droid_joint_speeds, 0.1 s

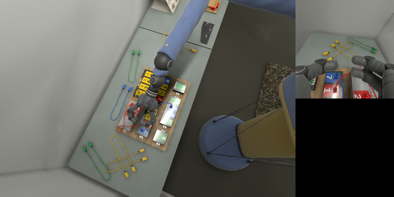R joints 68 49 -95 104 -17 -7 154, 823 -54 1053, 43 69 -57, 88 -46 11, 27, tips 0 -26 159, 15 24 160, -15 24 160. Torso joints 938. Base. Camera 728 127 2005, 4 -32 -95, -100 3 -5

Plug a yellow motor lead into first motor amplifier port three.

[0.01, 0.00, 0.00, 0.04, -0.01, -0.04, 0.00, 0.82, 0.000, 0.000, 0.000, 0.000, 0.000, 0.000, 0.000, 0.000, 0.000, 0.000, 0.183, -0.120, 0.46]
